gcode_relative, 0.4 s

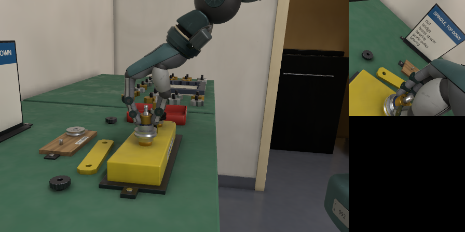R 472 -178 99, 0 0 -100, 90 -43 0, 15, tips 15 30 124, 25 60 126, 6 60 125. Camera 521 344 245, -19 -95 -26, -98 18 4

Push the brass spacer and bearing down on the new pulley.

G91 G1 X-0.4 Y0.1 Z-0.2 A-0.1 B0.0 C-0.1 S57.8
M100 (thumb) 0.3 -19.2 0.1
M100 (index) -1.2 27.1 -1.8
M100 (middle) -0.1 27.4 -1.0
